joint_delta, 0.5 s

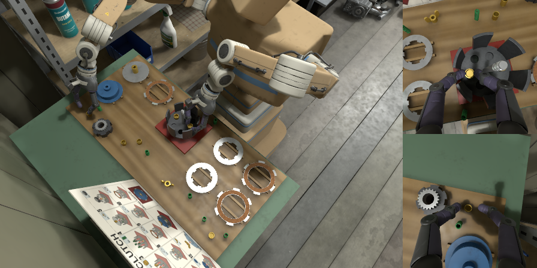R joints 124 23 -127 64 -50 18 -143, 648 -281 63, 49 10 -87, 21 -98 0, 33, tips 0 -25 146, 0 24 147. L joints 140 1 -106 115 -68 5 -73, 419 53 83, 50 -5 -87, -12 -99 -1, 14, tips 0 15 146, 0 -15 147. Torso joints 293. Base. Camera 731 404 970, -32 -30 -90, -72 70 2

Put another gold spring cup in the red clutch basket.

R499503500502503500496501t500501500i500500500 L493498496502502491502486t500492497i500512496 B500500500
